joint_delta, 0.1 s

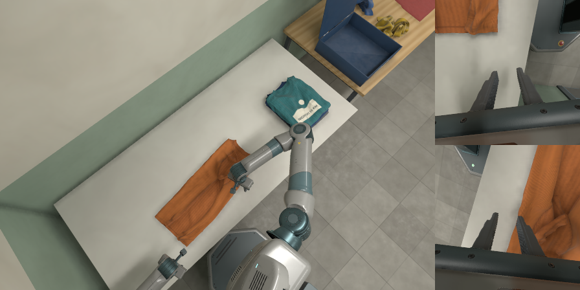R joints 63 64 -92 135 71 -83 -25, 347 -311 910, -16 -2 -99, 98 11 -16, 40. L joints 67 50 -101 140 58 -83 10, 355 216 901, 0 0 -100, -99 -13 0, 40. Torso joints 825. Base. Camera 247 6 2425, 23 -26 -94, -76 -65 -1

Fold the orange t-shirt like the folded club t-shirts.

R505485507490505494529500 L496490506495502495528500 B500500500
